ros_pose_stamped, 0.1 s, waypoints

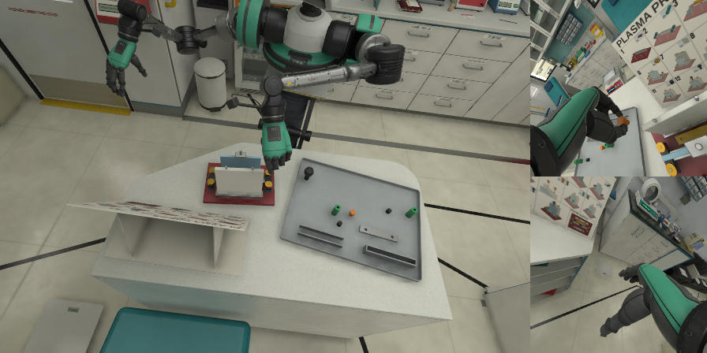R 399 -521 221, -1 0 -100, 98 -20 -1, 96, tips 15 -12 123, 21 106 124, 4 106 125, -13 107 122, -28 104 102. L 592 25 227, 0 14 -99, -94 -33 -4, 6, tips 15 -31 124, 16 -60 125, 7 -45 63, -10 -43 56, -22 -42 51. Base. Camera 1055 84 868, -55 -9 -83, -27 96 8
right_pose: {position: {x: 0.3993, y: -0.5209, z: 0.2211}, orientation: {x: -0.774, y: -0.633, z: 0.006, w: 0.002}}
right_gripper: {position: 0.0960}
right_thumb: {thumb_x: 0.0150, thumb_y: -0.0121, thumb_z: 0.1231}
right_index: {index_x: 0.0211, index_y: 0.1057, index_z: 0.1242}
right_middle: {middle_x: 0.0040, middle_y: 0.1063, middle_z: 0.1253}
right_ring: {ring_x: -0.0125, ring_y: 0.1067, ring_z: 0.1216}
right_little: {little_x: -0.0281, little_y: 0.1044, little_z: 0.1022}
left_pose: {position: {x: 0.5925, y: 0.0250, z: 0.2274}, orientation: {x: -0.814, y: 0.577, z: 0.042, w: 0.056}}
left_gripper: {position: 0.0063}
left_thumb: {thumb_x: 0.0151, thumb_y: -0.0312, thumb_z: 0.1243}
left_index: {index_x: 0.0155, index_y: -0.0602, index_z: 0.1255}
left_middle: {middle_x: 0.0066, middle_y: -0.0449, middle_z: 0.0625}
left_ring: {ring_x: -0.0103, ring_y: -0.0429, ring_z: 0.0559}
left_little: {little_x: -0.0220, little_y: -0.0420, little_z: 0.0511}
base: {forward: 0.0000, left: 0.0000, turn_left: 0.000}

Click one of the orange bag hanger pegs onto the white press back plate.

right_pose: {position: {x: 0.3988, y: -0.5208, z: 0.2215}, orientation: {x: -0.772, y: -0.636, z: 0.008, w: 0.002}}
right_thumb: {thumb_x: 0.0149, thumb_y: -0.0120, thumb_z: 0.1231}
left_pose: {position: {x: 0.5898, y: 0.0001, z: 0.2368}, orientation: {x: -0.804, y: 0.591, z: 0.042, w: 0.056}}
left_gripper: {position: 0.0000}
left_thumb: {thumb_x: 0.0160, thumb_y: -0.0410, thumb_z: 0.1213}
left_index: {index_x: 0.0166, index_y: -0.0515, index_z: 0.1227}
left_middle: {middle_x: 0.0065, middle_y: -0.0444, middle_z: 0.0628}
left_ring: {ring_x: -0.0105, ring_y: -0.0432, ring_z: 0.0556}
left_little: {little_x: -0.0216, little_y: -0.0420, little_z: 0.0512}
base: {forward: -0.0001, left: 0.0005, turn_left: 0.000}
